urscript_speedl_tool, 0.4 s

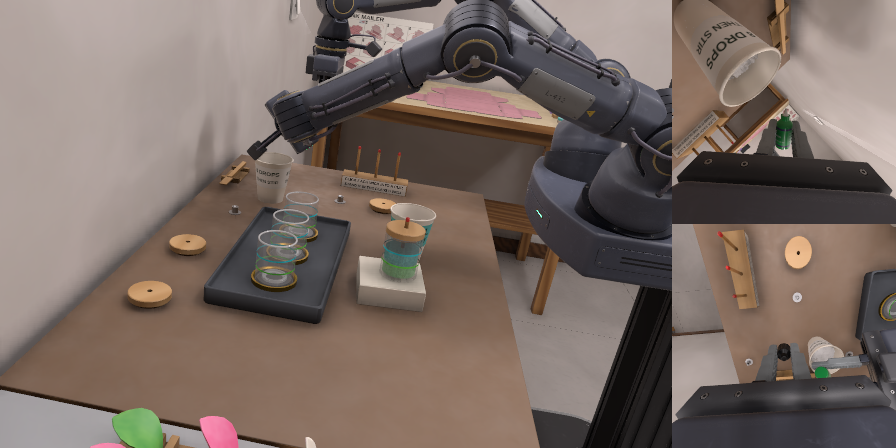R 10 288 1271, 0 100 0, -15 0 -99, 18. L -58 312 1223, -10 32 94, -65 -74 18, 19. Base. Camera 462, 5 39 92, 99 -12 0

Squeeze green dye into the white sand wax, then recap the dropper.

speedl(in_tool([0.000, 0.000, 0.000, 0.00, 0.00, 0.00]), a=5) # right
rq_move(232) # right
speedl(in_tool([0.024, 0.043, -0.011, -0.01, 0.00, -0.82]), a=5) # left
rq_move(223) # left
set_base([0.000, 0.000, 0.000])
